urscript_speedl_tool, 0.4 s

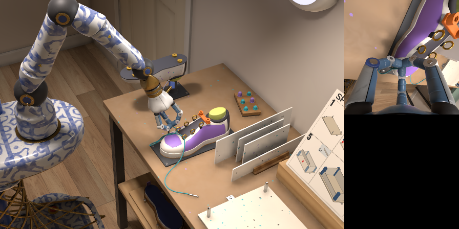R 21 1237 1401, 39 91 -10, 43 -28 -86, 0, tips 0 -6 133, 6 4 134, -8 5 134. Base. Camera 1313, 1 65 76, 100 -2 0

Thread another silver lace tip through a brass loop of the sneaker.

speedl(in_tool([0.000, 0.000, 0.000, 0.00, 0.00, 0.00]), a=5)
rq_move(254)
set_thumb([0.000, 0.000, 0.000])
set_index([0.000, 0.000, 0.000])
set_middle([0.000, 0.000, 0.000])
set_base([0.000, 0.000, 0.000])
